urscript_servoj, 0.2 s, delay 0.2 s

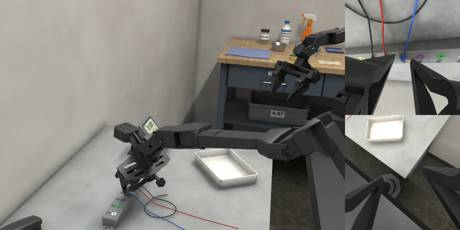R joints 37 -30 130 8 46 164, 297 -267 1030, 39 42 -82, 75 -66 2, 66. L joints 23 42 62 1 45 -3, 647 214 893, 47 -21 -86, 43 90 1, 27. Camera 350 1075 1440, 21 -91 -36, -97 -24 4
servoj([0.6428, -0.5207, 2.2651, 0.1410, 0.8052, 2.8622]) # right
rq_move(0) # right
servoj([0.4088, 0.7384, 1.0820, 0.0132, 0.7853, -0.0489]) # left
rq_move(151) # left

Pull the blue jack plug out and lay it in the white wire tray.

servoj([0.4093, 0.7418, 1.0922, 0.0060, 0.7560, -0.0427]) # left
rq_move(255) # left
